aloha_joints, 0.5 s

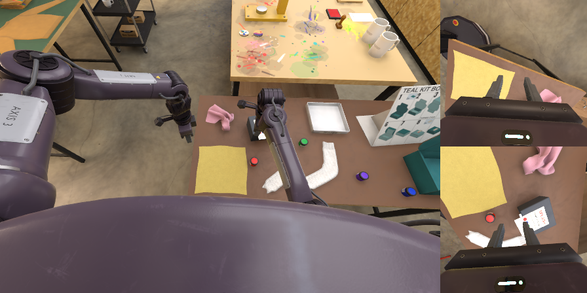R joints 14 -1 -15 87 13 -94 -79, 535 -136 184, 11 0 -99, 98 -16 11, 40. L joints 82 26 -120 77 -57 0 70, 510 163 147, 0 0 -100, 95 30 0, 46. Torso joints 916. Base. Camera 120 4 827, 45 2 -89, 5 -100 0
[1.438, 0.445, -2.087, 1.336, -0.987, 0.007, 1.228, 0.41, 0.237, -0.018, -0.267, 1.513, 0.235, -1.637, -1.377, 0.36, 0.916, 0.000, 0.000, 0.000]

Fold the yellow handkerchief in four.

[1.326, 0.244, -2.150, 1.083, -0.889, 0.062, 0.982, 0.32, 0.284, -0.089, -0.275, 1.204, 0.153, -1.481, -1.408, 0.34, 0.916, 0.000, 0.000, 0.000]
